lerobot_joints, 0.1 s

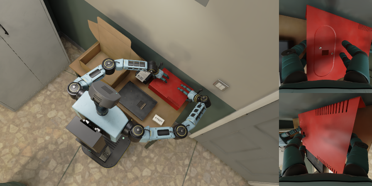R joints 79 58 -79 53 -51 78 -94, 595 -360 132, 24 68 -70, -2 -71 -70, 112, tips 19 -66 131, 19 67 131, -19 68 131, -19 -66 131. L joints 89 -6 -94 50 -91 54 -31, 613 -150 114, 34 -42 -84, -4 -90 43, 82, tips 19 48 131, 19 -50 131, -19 -50 131, -19 48 131. Torso joints 690. Base. Camera -156 -278 1486, 37 14 -92, 56 -82 10
{"right_j1.pos": 79.1, "right_j2.pos": 57.8, "right_j3.pos": -78.6, "right_j4.pos": 53.3, "right_j5.pos": -50.7, "right_j6.pos": 78.3, "right_j7.pos": -93.7, "right_grip.pos": 100, "right_thumb_x.pos": 18.6, "right_thumb_y.pos": -65.9, "right_thumb_z.pos": 131.1, "right_index_x.pos": 18.6, "right_index_y.pos": 67.1, "right_index_z.pos": 130.8, "right_middle_x.pos": -18.6, "right_middle_y.pos": 67.8, "right_middle_z.pos": 130.6, "right_ring_x.pos": -18.6, "right_ring_y.pos": -65.8, "right_ring_z.pos": 131.2, "left_j1.pos": 88.9, "left_j2.pos": -5.8, "left_j3.pos": -94.0, "left_j4.pos": 50.1, "left_j5.pos": -91.5, "left_j6.pos": 53.7, "left_j7.pos": -31.0, "left_grip.pos": 73, "left_thumb_x.pos": 18.6, "left_thumb_y.pos": 48.4, "left_thumb_z.pos": 131.3, "left_index_x.pos": 18.6, "left_index_y.pos": -49.6, "left_index_z.pos": 131.3, "left_middle_x.pos": -18.6, "left_middle_y.pos": -50.2, "left_middle_z.pos": 130.7, "left_ring_x.pos": -18.6, "left_ring_y.pos": 48.4, "left_ring_z.pos": 130.9, "t1.pos": 689.6, "forward.pos": 0.0, "left.pos": 0.0, "turn_left.pos": 0.0}

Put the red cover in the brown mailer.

{"right_j1.pos": 83.3, "right_j2.pos": 63.3, "right_j3.pos": -77.4, "right_j4.pos": 62.3, "right_j5.pos": -51.8, "right_j6.pos": 80.3, "right_j7.pos": -87.0, "right_grip.pos": 100, "right_thumb_x.pos": 18.6, "right_thumb_y.pos": -65.8, "right_thumb_z.pos": 131.2, "right_index_x.pos": 18.6, "right_index_y.pos": 63.1, "right_index_z.pos": 131.8, "right_middle_x.pos": -18.6, "right_middle_y.pos": 64.1, "right_middle_z.pos": 131.6, "right_ring_x.pos": -18.6, "right_ring_y.pos": -65.7, "right_ring_z.pos": 131.2, "left_j1.pos": 94.3, "left_j2.pos": -2.0, "left_j3.pos": -92.3, "left_j4.pos": 58.7, "left_j5.pos": -90.7, "left_j6.pos": 58.0, "left_j7.pos": -26.2, "left_grip.pos": 72, "left_thumb_x.pos": 18.6, "left_thumb_y.pos": 48.6, "left_thumb_z.pos": 131.3, "left_index_x.pos": 18.6, "left_index_y.pos": -48.8, "left_index_z.pos": 131.9, "left_middle_x.pos": -18.6, "left_middle_y.pos": -45.2, "left_middle_z.pos": 131.7, "left_ring_x.pos": -18.6, "left_ring_y.pos": 48.5, "left_ring_z.pos": 130.9, "t1.pos": 689.8, "forward.pos": -0.1, "left.pos": 0.0, "turn_left.pos": 0.0}
